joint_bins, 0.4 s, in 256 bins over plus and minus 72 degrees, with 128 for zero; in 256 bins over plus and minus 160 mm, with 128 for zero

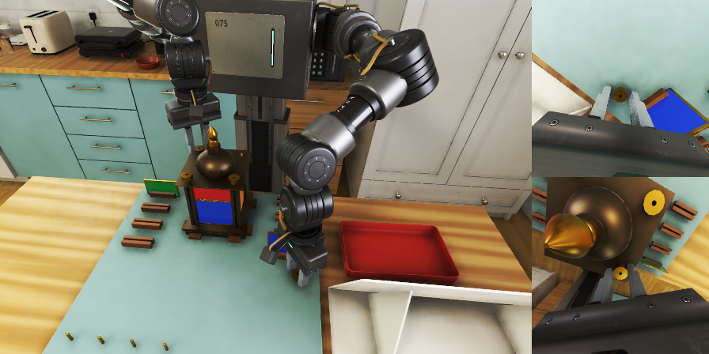R joints 121 6 -112 119 -60 19 161, 412 -52 191, 0 0 -100, 65 -76 0, 24. L joints 98 18 -125 76 -60 15 99, 607 221 31, -1 0 -100, -78 -63 0, 34. Torso joints 780. Base. Camera 1005 224 610, -77 -14 -63, -19 98 1

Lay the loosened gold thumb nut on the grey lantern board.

128 128 127 128 129 128 109 35 129 128 129 129 127 129 128 78 128 128 128 128
